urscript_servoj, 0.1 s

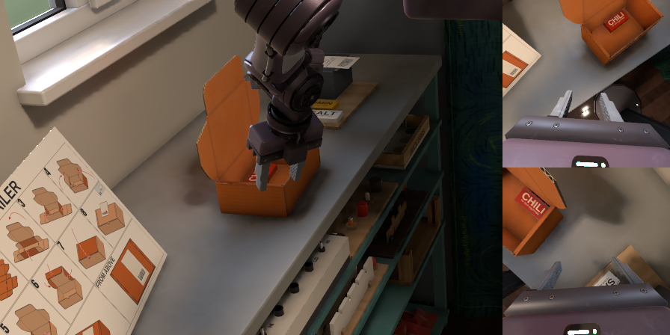R joints 61 51 -88 90 -53 -14 67, 508 -213 97, 19 20 -96, 80 -59 4, 96. L joints 38 88 -85 137 -25 -34 76, 315 227 152, 36 -21 -91, -57 -82 -4, 53. Torso joints 945. Base. Camera -320 1284 774, 49 -76 -44, -87 -48 -14
servoj([1.0704, 0.8984, -1.5305, 1.5729, -0.9201, -0.2413, 1.1660]) # right
rq_move(33) # right
servoj([0.6685, 1.5330, -1.4872, 2.3918, -0.4384, -0.5869, 1.3327]) # left
rq_move(133) # left
set_torso([0.945])
set_base([0.000, 0.000, 0.0000])

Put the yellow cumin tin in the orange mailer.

servoj([1.1206, 0.9134, -1.5800, 1.4015, -0.9613, -0.0653, 0.7720]) # right
servoj([0.6688, 1.5321, -1.4870, 2.3912, -0.4395, -0.5873, 1.3335]) # left
set_base([0.000, 0.000, -0.0001])
